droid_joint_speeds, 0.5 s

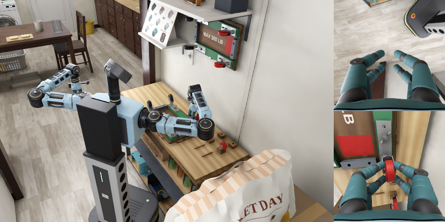R joints 107 88 -93 123 -90 98 -108, 391 -375 135, 12 -8 -99, 78 -61 15, 13, tips 18 -15 130, 19 14 130, -19 16 130, -19 -13 130. L joints 79 126 -60 133 -71 100 -129, 232 448 164, 0 0 -100, -75 -66 0, 19, tips 18 17 131, 19 -18 131, -19 -18 131, -19 17 131. Torso joints 593. Base. Camera -942 -756 1129, 75 34 -57, 41 -91 1

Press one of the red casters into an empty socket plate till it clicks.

[-0.04, 0.02, -0.02, 0.02, -0.04, -0.05, 0.01, 1.00, 0.000, 0.000, 0.000, 0.000, 0.000, 0.000, 0.000, 0.000, 0.000, 0.000, 0.000, 0.000, 0.00, 0.00, 0.00, 0.00, 0.00, 0.00, 0.00, 0.84, 0.000, 0.000, 0.000, 0.000, 0.000, 0.000, 0.000, 0.000, 0.000, 0.000, 0.000, 0.000, 0.000, 0.000, 0.000, 0.000]
